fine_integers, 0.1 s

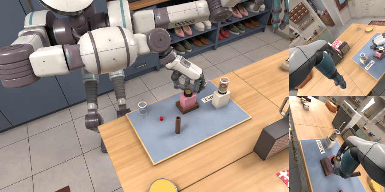R 526 417 986, 3 1 -100, 52 85 3, 10, tips 25 36 133, 26 77 135, 9 56 78. L 457 699 1233, 0 0 -100, -100 0 0, 119, tips 21 14 152, 30 -130 154, 6 -130 154. Camera 1145 214 1606, -71 3 -70, 13 99 -8
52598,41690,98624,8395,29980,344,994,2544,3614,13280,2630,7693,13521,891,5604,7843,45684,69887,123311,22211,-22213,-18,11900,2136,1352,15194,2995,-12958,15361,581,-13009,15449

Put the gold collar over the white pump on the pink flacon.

52549,41562,98594,13077,28122,199,0,2637,4343,13036,2737,6909,13166,893,5606,7833,45615,69937,123325,22213,-22219,-11,11900,2135,1352,15193,2995,-12958,15361,581,-13009,15449
